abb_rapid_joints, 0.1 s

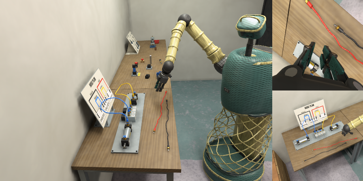R joints 150 30 26 121 -78 -58 67, 676 -268 1002, 26 -30 -92, 11 95 -28, 27. Torso joints 566. Base. Camera 1264 1142 1793, -24 -85 -46, -95 30 -8
MoveAbsJ [149.7,29.8,25.5,121.2,-78.1,-57.9,67.5], vmax, fine, tool0;
g_MoveTo 27.3;
Set_torso [565.6];
Set_base [0.0,0.0,0.0];

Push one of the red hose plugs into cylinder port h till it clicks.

MoveAbsJ [148.2,31.7,26.6,119.4,-71.3,-64.7,50.3], vmax, fine, tool0;
g_MoveTo 50.3;
